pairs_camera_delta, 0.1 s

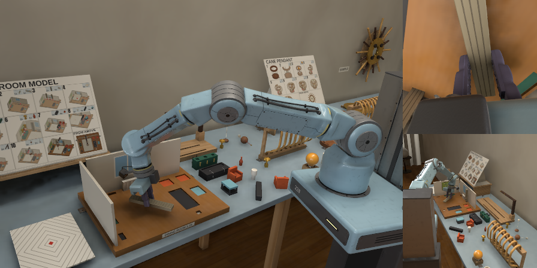R -170 213 1131, 17 93 33, -25 36 -90, 26. Base. Camera 702, 7 -91 -40

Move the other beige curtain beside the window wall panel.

position x=-4 y=-30 z=-14 rotation rx=-1.6 ry=-4.1 rz=+11.6 grip=-26 | base forward=+0 left=+0 turn_left=+0.0
